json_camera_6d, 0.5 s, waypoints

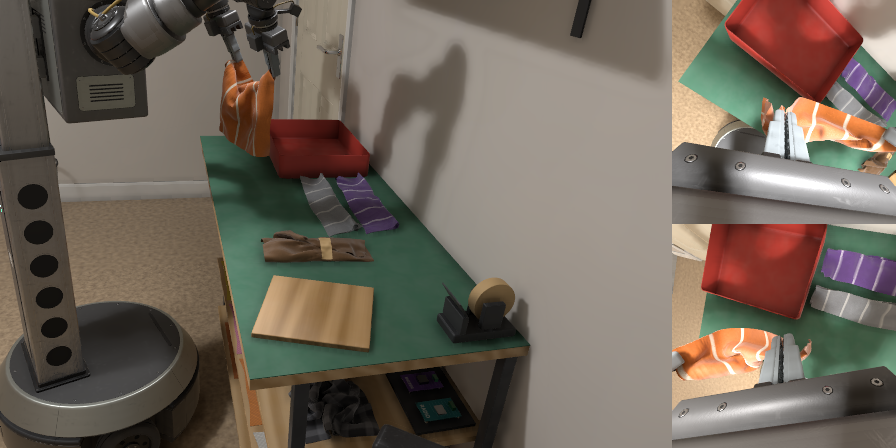R -156 -387 1439, 11 68 73, 68 48 -55, 3. L -269 -453 1550, 29 79 55, 63 27 -73, 2. Base. Camera 608, 8 -89 -44
{"right": {"position": [-0.156, -0.387, 1.439], "rotation": [0.726, -0.553, 0.409, 0.680, 0.485, -0.550], "gripper": 0.003}, "left": {"position": [-0.269, -0.453, 1.550], "rotation": [0.723, -0.554, 0.413, 0.627, 0.274, -0.729], "gripper": 0.002}, "base": [0.000, 0.000, 0.000]}

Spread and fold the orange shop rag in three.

{"right": {"position": [-0.155, -0.386, 1.437], "rotation": [0.726, -0.554, 0.409, 0.680, 0.486, -0.549], "gripper": 0.000}, "left": {"position": [-0.268, -0.452, 1.547], "rotation": [0.723, -0.555, 0.412, 0.627, 0.276, -0.728], "gripper": 0.000}, "base": [0.000, 0.000, 0.000]}
